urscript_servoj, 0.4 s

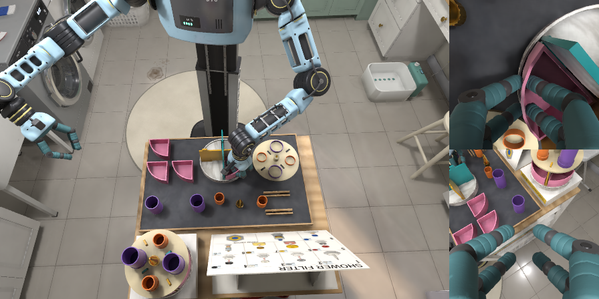R joints 55 51 -33 70 94 -89 31, 585 -317 332, 23 59 -77, 92 -38 -2, 19, tips 19 -18 131, 19 18 131, -19 18 131, -19 -18 131. L joints 39 36 -63 90 51 -84 101, 454 173 68, -1 0 -100, -58 -81 0, 0, tips 18 8 131, 19 -9 131, -19 -8 131, -19 9 131. Torso joints 881. Base. Camera 886 197 1034, -47 -8 -88, -15 99 -1
servoj([0.9588, 0.8830, -0.5680, 1.2139, 1.6404, -1.5501, 0.5402]) # right
rq_move(211) # right
set_thumb([0.019, -0.018, 0.131]) # right
set_index([0.019, 0.018, 0.131]) # right
set_middle([-0.019, 0.018, 0.131]) # right
set_ring([-0.019, -0.018, 0.131]) # right
servoj([0.6880, 0.6277, -1.0946, 1.5714, 0.8946, -1.4618, 1.7605]) # left
rq_move(255) # left
set_thumb([0.018, 0.008, 0.131]) # left
set_index([0.019, -0.009, 0.131]) # left
set_middle([-0.019, -0.008, 0.131]) # left
set_ring([-0.019, 0.009, 0.131]) # left
set_torso([0.881])
set_base([0.000, 0.000, 0.0000])

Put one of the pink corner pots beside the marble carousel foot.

servoj([0.8677, 0.8194, -0.7594, 1.4707, 1.3580, -1.4764, 0.9035]) # right
rq_move(243) # right
set_thumb([0.019, -0.013, 0.130]) # right
set_index([0.019, 0.010, 0.129]) # right
set_middle([-0.019, 0.010, 0.129]) # right
set_ring([-0.019, -0.011, 0.130]) # right
servoj([0.6894, 0.6274, -1.0940, 1.5708, 0.8960, -1.4635, 1.7596]) # left
rq_move(224) # left
set_thumb([0.018, 0.015, 0.131]) # left
set_index([0.019, -0.015, 0.131]) # left
set_middle([-0.019, -0.015, 0.131]) # left
set_ring([-0.019, 0.016, 0.131]) # left
set_base([0.000, 0.000, -0.0003])
